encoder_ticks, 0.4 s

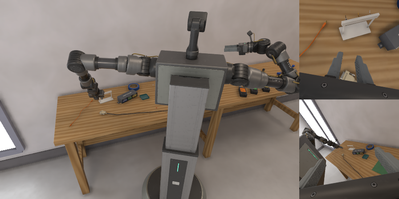R joints 37 69 8 138 -45 37 -64, 354 -225 561, 15 97 -19, 97 -19 -18, 110. L joints 59 110 -121 108 7 -7 -90, 246 677 120, 57 12 -82, 21 -98 1, 28. Torso joints 833. Base. Camera -942 35 1007, 81 15 -57, 19 -98 0
2467,2838,2134,3618,1537,2468,1321,110,2714,3297,674,3278,2122,1972,1028,28,833,0,0,2048

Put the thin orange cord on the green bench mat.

2470,2838,2133,3618,1538,2468,1323,110,2732,3288,584,3088,2158,2106,1108,28,832,0,0,2048
